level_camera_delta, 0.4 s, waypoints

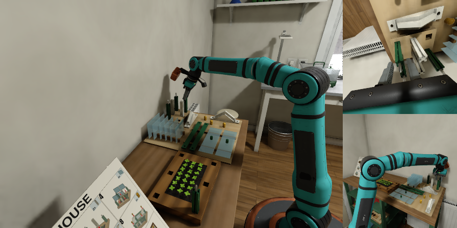R 72 482 1130, -31 94 13, -41 -1 -91, 35. Camera 620, -2 47 88, 100 4 0

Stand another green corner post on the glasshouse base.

R500517500
